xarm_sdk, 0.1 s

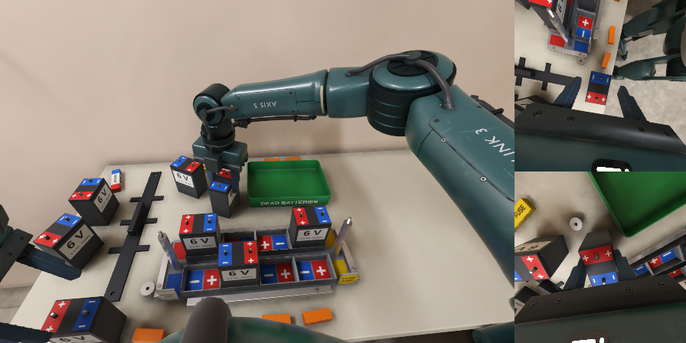R 518 -5 84, -1 1 -100, -48 -88 0, 47. L 269 234 149, -3 -44 -90, -100 9 -1, 67. Base. Head -10 42. Camera 111 -14 485, 73 -13 -67, -17 -98 0
right.set_servo_cartesian([518.1, -4.8, 83.6, -179.8, 0.6, -28.8])
right.set_gripper_position(363)
left.set_servo_cartesian([269.1, 233.7, 148.5, -179.6, -26.0, -95.3])
left.set_gripper_position(517)
base.move(0.0, 0.0, 0.0)
head.move(-10.0, 42.0)

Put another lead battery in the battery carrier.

right.set_servo_cartesian([518.1, -4.8, 82.6, -179.6, 0.6, -28.8])
right.set_gripper_position(287)
left.set_servo_cartesian([268.3, 237.4, 148.1, -180.1, -26.1, -95.1])
